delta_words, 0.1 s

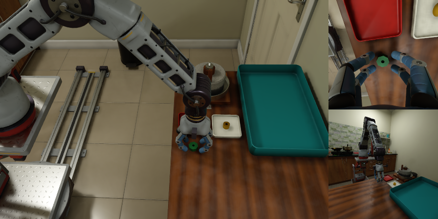R 62 778 528, 0 100 0, 99 0 -14, 37, tips 19 -26 147, 18 26 146, -18 26 147, -18 -26 147. Camera 1624, -4 75 66, 100 5 0

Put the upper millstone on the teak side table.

R right 2 up 36 away 11 open 1t500499500i500500500m500500500r500500500
